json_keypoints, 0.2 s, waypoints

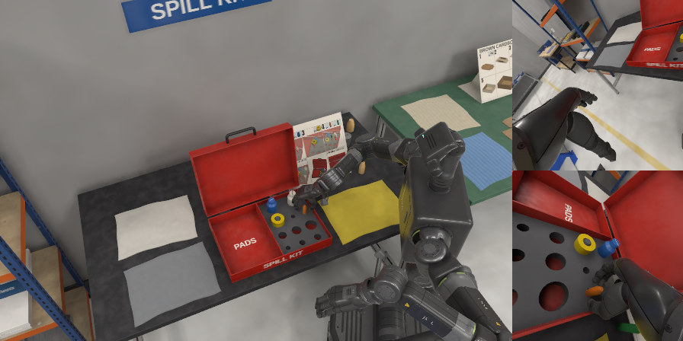R 428 -177 62, -1 -4 -100, 100 -3 -1, 32, tips 15 23 124, 23 70 126, 7 70 125, -10 40 66, -22 39 59. L 268 397 337, 0 0 -100, -100 0 0, 96, tips 15 12 123, 21 -106 124, 4 -106 125, -13 -107 122, -28 -104 102. Base. Camera 341 983 1484, 17 -68 -71, -98 -19 -5
{"right": {"points": [429.2, -172.5, 182.0, 401.9, -176.6, 62.4, 454.1, -178.1, 61.9], "thumb": [15.0, 22.9, 124.2], "index": [23.4, 70.0, 125.6], "middle": [6.5, 70.2, 125.3], "ring": [-9.8, 40.5, 65.8], "little": [-21.7, 39.1, 58.7]}, "left": {"points": [268.1, 396.7, 456.9, 210.1, 396.5, 336.9, 326.1, 396.5, 336.9], "thumb": [15.0, 12.0, 123.1], "index": [21.1, -105.7, 124.2], "middle": [4.0, -106.2, 125.3], "ring": [-12.6, -106.9, 121.5], "little": [-28.1, -104.4, 102.2]}, "base": [0.0, 0.0, 0.000]}

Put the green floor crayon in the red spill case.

{"right": {"points": [429.1, -172.7, 187.9, 401.9, -176.8, 68.3, 454.0, -178.2, 67.8], "thumb": [15.1, 22.5, 124.2], "index": [23.4, 69.9, 125.6], "middle": [6.5, 69.9, 125.3], "ring": [-9.8, 40.5, 65.9], "little": [-21.6, 39.1, 59.4]}, "left": {"points": [267.9, 396.7, 456.9, 210.0, 396.6, 336.9, 326.0, 396.6, 337.0]}}
